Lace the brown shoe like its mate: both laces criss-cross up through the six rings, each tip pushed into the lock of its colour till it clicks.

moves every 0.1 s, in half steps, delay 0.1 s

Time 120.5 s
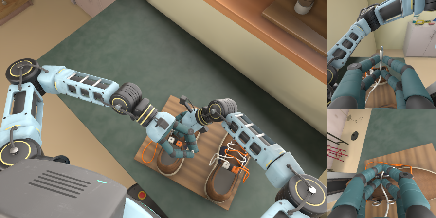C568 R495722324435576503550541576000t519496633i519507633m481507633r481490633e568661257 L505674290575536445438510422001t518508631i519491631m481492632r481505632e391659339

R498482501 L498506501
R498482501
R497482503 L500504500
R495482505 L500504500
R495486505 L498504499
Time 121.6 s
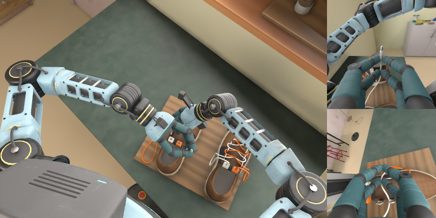C568 R494717325435576503550541576000t519496633i519507633m481507633r481490633e567659259 L505676291575536445438510422001t518508631i519491631m481492632r481505632e389660339

hold
hold
L501498496
hold
hold
L501500498
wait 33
R501500502
R504500507
R509502515 L499498498
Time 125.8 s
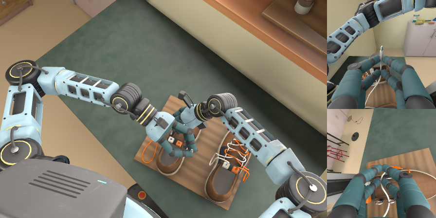C568 R494717326435576503550541576000t519496633i519507633m481507633r481490633e567659259 L505676291575536445438510422001t518508631i519491631m481492632r481505632e390660339

R511502520
R514504524
R514504524
R512510518 L499496498
R511516511 L501494496
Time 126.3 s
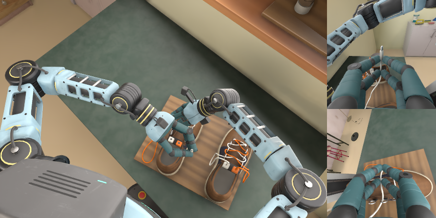C568 R497718330435576502550541576000t519496633i519507633m481507633r481490633e566660261 L505675291575536445438510422001t518508631i519491631m481492632r481505632e390660339

R510522503 L506490493
R509524496 L510488492
R510524494 L513486491
R511522490 L513486491
R512516487 L511484490
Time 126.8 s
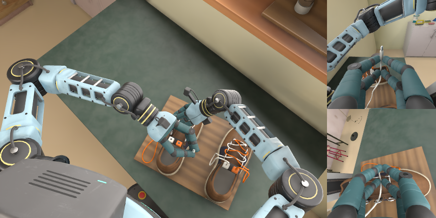C568 R499722331435576502550541576000t519496633i519507633m481507633r481490633e565662261 L507673290575536445438510422001t518508631i519491631m481492632r481505632e391659340

R515512483 L511484490e514488508
R515506481 L511484490e514488508
R515504481 L513484491e519490507
R515500481 L513484491e517490507
R513498481m500492496 L513486491
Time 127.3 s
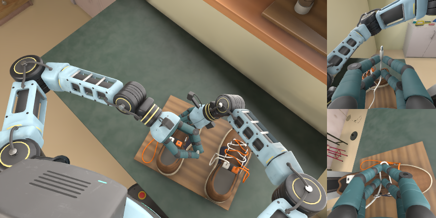C568 R502725328435576503551540576000t519496633i519507633m481507633r481490633e566663258 L509670289575536445438510422001t518508631i519491631m481492632r481505632e395657341

R508496484t500503497i500493496m500495497r500506497 L508488492
Rt500497498i500500497m500501498r500501498 L506490493
R502498492t500493498i500504498m500504498r500498498
Rt500494499i500505499m500505499r500497499 L501494496
Rm500505499 L500492494
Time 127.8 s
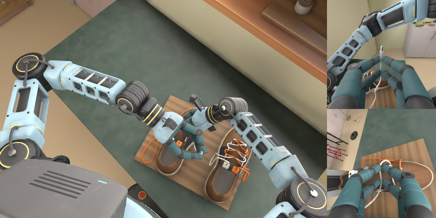C568 R504724326435576503550540576002t519491631i519509631m481509631r481490631e568663256 L511668288575536445438510422001t518508631i519491631m481492632r481505632e397655342

Rm500502500 L500488492
Rt500499500 L501484490
L501480488
L501482488
L501484490
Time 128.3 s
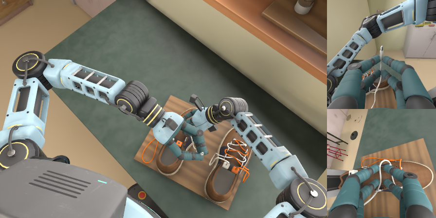C568 R504724326435576503550541576008t519488631i519512631m481512631r481488631e568663256 L511666287575536445438510422001t518508631i519491631m481492632r481505632e398654342

hold
hold
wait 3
R498498499t500499500i500501500m500501500r500499500
R500494500t500498500i500502500m500502500
R501488502
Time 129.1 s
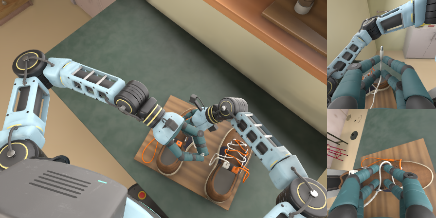C568 R504724326435576503550541576009t519487631i519513631m481512631r481487631e568663256 L511664286575536445438510422001t518508631i519491631m481492632r481505632e399653342

R505478505r500499500
R510468509t500495500i500506500m500506500r500494500
R522458510t500495500i500505500m500505500
R537448510
R553440510
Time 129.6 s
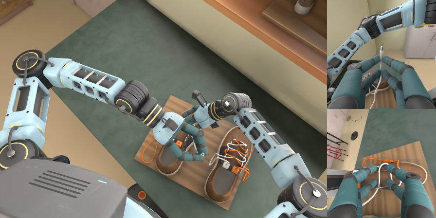C568 R506719327435576503550541576020t519482631i519518631m481518631r481482631e569661256 L511664286575536445438510422001t518508631i519491631m481492632r481505632e399653342

R564434509 L502498501500498500500
R568430499504504501500 L510492511496490499500
R569424491510508503500 L519488524492482500500
R565418474519512505500e544466427 L529480539487472501500
R562412461527518507500 L538476551483464502500
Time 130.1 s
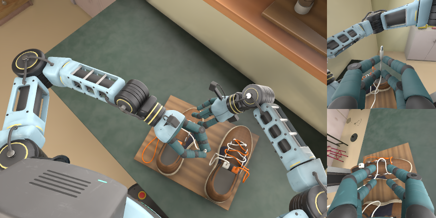C568 R519706328435575507552539576021t519481631i519519631m481519631r481481631e573656252 L513663289578535448442508419001t518508631i519491631m481492632r481505632e399652343

R561410450531520508500 L546474560479458501500
R560408445533522509500 L549476565477454500500
R558410443535524509500 L548480569478452498500
R558410443535524509500 L547486572479452501500
R556410444535524509500 L545488574480454499500
